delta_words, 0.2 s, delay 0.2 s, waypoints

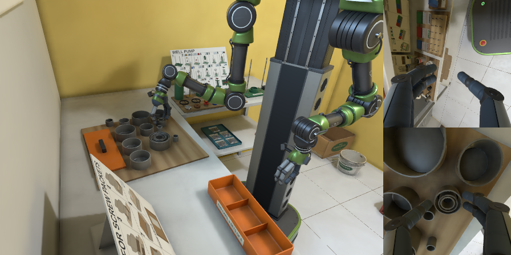R -135 602 1104, 0 100 0, 59 0 81, 58, tips 0 -38 145, 12 37 146, -12 38 147. L 397 671 749, -39 89 -23, 77 46 45, 40, tips 0 29 145, 12 -28 147, -12 -28 147. Base. Camera 1450, 2 51 86, 100 -4 0

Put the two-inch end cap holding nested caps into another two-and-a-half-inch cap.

R down 4 tipaway 0 close 27t500511500i500491500m500491499 L right 0 tipaway 0 close 1t500500500i500500500m500500500 B501500500
